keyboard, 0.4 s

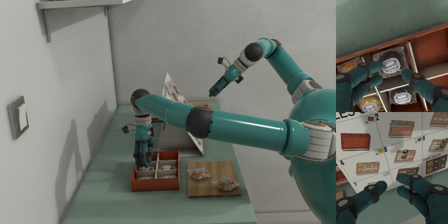R 159 441 1632, -67 71 23, 34 1 94, 15, tips 0 -16 145, 12 16 147, -12 15 147. L -118 611 1368, -1 100 1, 38 0 93, 28, tips 0 23 145, 12 -22 147, -12 -22 146. Base. Camera 671, -2 30 95, 100 6 0

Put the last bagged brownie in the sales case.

L> d9 r6 s4 x2 thumb 0 0 -1 index 0 0 -1 middle 0 0 1
